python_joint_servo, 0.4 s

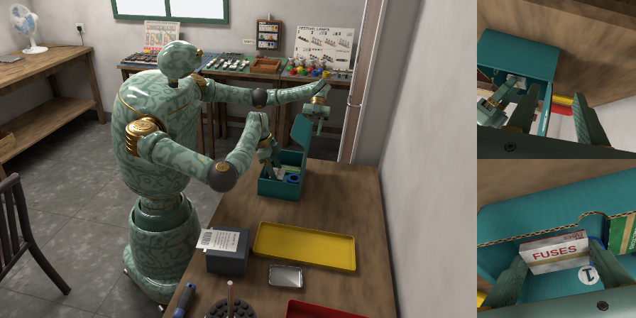R joints 95 21 -78 109 104 -125 129, 539 -52 64, 39 -3 -92, 5 100 -2, 74. L joints 85 28 -38 56 139 -121 -25, 652 181 125, -5 -75 -66, 100 -4 -3, 40. Torso joints 198. Base. Camera 664 -1121 794, -21 82 -53, 97 24 0
right.servo_j([1.654, 0.365, -1.364, 1.902, 1.815, -2.184, 2.244])
right.gripper.move(0.074)
left.servo_j([1.480, 0.489, -0.669, 0.985, 2.431, -2.113, -0.438])
left.gripper.move(0.040)
torso.move(0.198)
base.move(0.000, 0.000, 0.000)

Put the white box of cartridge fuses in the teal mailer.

right.servo_j([1.549, 0.372, -1.389, 1.906, 1.660, -2.122, 2.195])
right.gripper.move(0.071)
left.servo_j([1.480, 0.488, -0.669, 0.983, 2.431, -2.113, -0.439])
